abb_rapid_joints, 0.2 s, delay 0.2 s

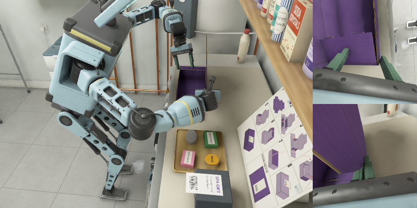R joints 93 37 -71 81 -49 51 -74, 586 -63 925, 4 92 -38, 100 -2 5, 3. L joints 126 52 -98 122 86 -61 139, 475 143 944, 24 -35 -90, -87 33 -36, 79. Torso joints 394. Base. Camera 473 -1098 1631, -11 79 -61, 99 11 -3
T_ROB_R: MoveAbsJ [93.1,37.3,-71.5,80.7,-48.6,51.1,-74.0], vmax, fine, tool0;
T_ROB_R: g_MoveTo 2.6;
T_ROB_L: MoveAbsJ [125.8,51.8,-98.1,122.5,86.4,-61.3,138.9], vmax, fine, tool0;
T_ROB_L: g_MoveTo 79.2;
Set_torso [394.1];
Set_base [0.0,0.0,0.0];

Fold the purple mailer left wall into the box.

T_ROB_R: MoveAbsJ [93.1,37.0,-71.5,80.8,-49.0,51.3,-74.9], vmax, fine, tool0;
T_ROB_R: g_MoveTo 0.4;
T_ROB_L: MoveAbsJ [126.1,47.9,-98.7,117.6,91.5,-66.2,132.0], vmax, fine, tool0;
T_ROB_L: g_MoveTo 78.7;
Set_base [-0.1,0.1,0.0];
